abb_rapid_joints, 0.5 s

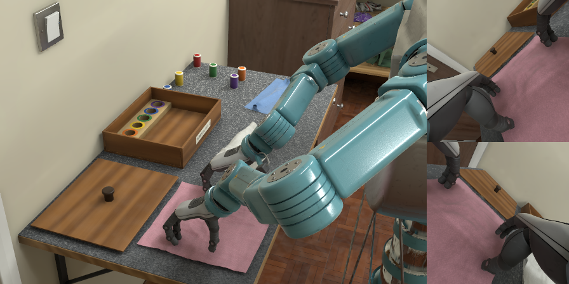R joints 60 -5 -94 75 16 -80 91, 458 96 26, 2 0 -100, 100 0 2, 65, tips 15 7 125, 21 87 125, 4 87 125. L joints 68 60 -103 110 18 -49 84, 458 282 27, 1 0 -100, -100 0 -1, 66, tips 15 -6 125, 21 -87 126, 4 -87 126. Torso joints 336. Base. Camera 101 1121 845, 30 -79 -53, -93 -36 1
T_ROB_R: MoveAbsJ [59.9,-4.7,-93.6,75.3,16.3,-79.5,90.6], vmax, fine, tool0;
T_ROB_R: g_MoveTo 65.4;
T_ROB_R: Set_thumb [15.3,6.7,124.6];
T_ROB_R: Set_index [21.2,87.1,125.5];
T_ROB_R: Set_middle [3.9,87.0,125.2];
T_ROB_L: MoveAbsJ [67.6,60.0,-102.6,109.8,17.6,-49.1,84.4], vmax, fine, tool0;
T_ROB_L: g_MoveTo 65.6;
T_ROB_L: Set_thumb [14.9,-6.3,124.6];
T_ROB_L: Set_index [21.2,-87.1,125.5];
T_ROB_L: Set_middle [3.8,-86.8,125.8];
Set_torso [335.6];
Set_base [0.0,0.0,0.0];

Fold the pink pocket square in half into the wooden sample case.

T_ROB_R: MoveAbsJ [58.2,-5.8,-94.3,71.2,15.0,-76.6,90.7], vmax, fine, tool0;
T_ROB_R: g_MoveTo 65.8;
T_ROB_R: Set_thumb [15.4,6.6,124.5];
T_ROB_R: Set_index [21.2,87.4,125.5];
T_ROB_R: Set_middle [3.9,87.2,125.3];
T_ROB_L: MoveAbsJ [65.2,58.3,-102.3,106.5,15.4,-47.3,85.7], vmax, fine, tool0;
T_ROB_L: g_MoveTo 65.7;
T_ROB_L: Set_thumb [14.9,-6.2,124.6];
T_ROB_L: Set_index [21.2,-87.0,125.5];
T_ROB_L: Set_middle [3.9,-87.1,125.8];
